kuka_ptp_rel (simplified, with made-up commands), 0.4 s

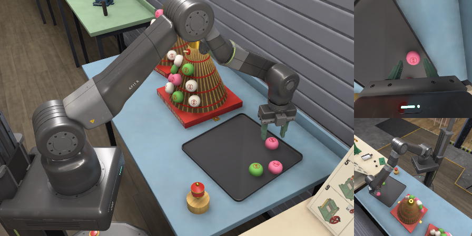R joints -27 67 57 0 57 108, 666 243 58, -1 0 -100, 99 17 -1, 55. Torso joints 506. Base. Camera 434 -615 864, -8 76 -65, 100 6 -6

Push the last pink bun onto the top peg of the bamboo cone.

PTP_REL {A1 -0.07, A2 2.55, A3 -0.06, A4 -0.02, A5 -2.92, A6 0.07}
